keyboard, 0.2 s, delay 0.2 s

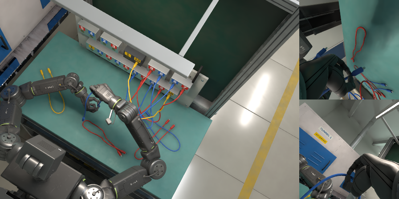R -87 1314 556, -58 68 45, -50 -73 46, 0, tips 15 30 90, 16 44 92, 5 38 53, -8 36 47, -18 35 43. L -60 1563 572, 92 39 -3, 19 -39 90, 0, tips 15 -31 91, 16 -45 92, 5 -38 53, -8 -35 47, -18 -35 43. Base. Camera 1710, 12 92 37, 99 -13 0

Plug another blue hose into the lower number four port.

R> d2 f20 w13 thumb 0 3 -2 index 0 -2 -2 L> d7 f1 w32 i15 e3 l1 thumb 1 -4 -4 index 1 3 -3
